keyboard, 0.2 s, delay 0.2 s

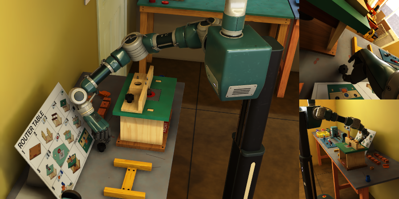R -172 1107 1376, -2 100 2, 87 3 -50, 28, tips 15 17 125, 15 77 126, 7 44 74, -10 40 66, -21 39 59. Base. Camera 1172, 2 55 84, 100 -3 0

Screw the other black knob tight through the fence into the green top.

-
